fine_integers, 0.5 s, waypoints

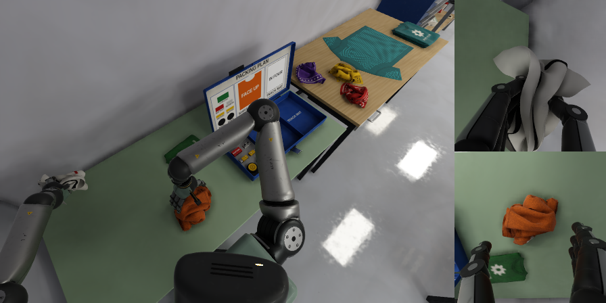R 418 -123 211, -1 -1 -100, -2 100 -1, 126, tips 0 -75 145, 23 74 147, 0 74 147, -23 74 147. L 845 296 166, 69 10 -71, 72 -5 69, 6, tips 0 19 144, 23 3 145, 0 -4 147, -23 -2 146. Base. Camera 107 -30 1053, 38 -36 -85, -66 -75 3
41824,-12269,21103,334,-31339,145,12610,0,-7547,14475,2303,7436,14676,0,7433,14656,-2303,7425,14672,84521,29592,16554,18140,17994,8411,573,0,1918,14391,2303,333,14469,0,-425,14714,-2303,-200,14555,0,0,0

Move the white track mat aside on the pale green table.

41827,-12273,21098,334,-31339,134,12610,0,-7536,14530,2303,7431,14696,0,7371,14678,-2303,7415,14693,84620,29635,15236,18088,18016,8308,13,0,-92,13583,2303,1141,14131,0,956,14065,-2303,618,14134,5,9,1
